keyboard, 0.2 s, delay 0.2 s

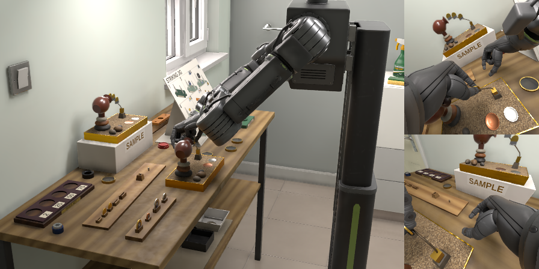R -77 661 1722, -9 80 -60, -99 0 15, 14, tips 13 20 104, 13 58 105, 5 36 62, -8 34 55, -18 33 50. L -24 608 1650, 1 97 23, 97 5 -24, 0, tips 13 -34 104, 14 -43 105, 6 -38 52, -9 -36 47, -18 -36 43. Base. Camera 721, 0 34 94, 100 0 0

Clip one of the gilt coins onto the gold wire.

R> x1 L> thumb -2 7 3 index -2 -6 4
